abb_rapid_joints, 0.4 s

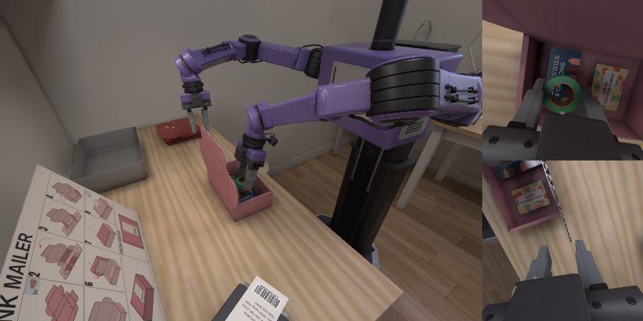R joints 106 44 75 82 -40 -94 -23, 585 -203 209, 4 24 -97, 100 -6 2, 35. L joints 108 13 61 97 -71 -75 110, 509 1 96, 29 4 -96, 8 -100 -1, 49. Torso joints 741. Base. Camera 708 511 550, -29 -77 -57, -92 38 -5
T_ROB_R: MoveAbsJ [106.4,44.4,75.4,82.4,-39.7,-94.0,-23.0], vmax, fine, tool0;
T_ROB_R: g_MoveTo 35.1;
T_ROB_L: MoveAbsJ [108.1,12.6,61.4,97.0,-71.3,-75.2,110.2], vmax, fine, tool0;
T_ROB_L: g_MoveTo 48.7;
Set_torso [740.8];
Set_base [0.0,0.0,0.0];

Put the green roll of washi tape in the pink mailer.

T_ROB_R: MoveAbsJ [106.4,44.3,75.4,82.3,-39.7,-94.0,-23.1], vmax, fine, tool0;
T_ROB_L: MoveAbsJ [105.2,11.4,59.5,95.6,-75.0,-72.4,110.5], vmax, fine, tool0;
T_ROB_L: g_MoveTo 38.7;
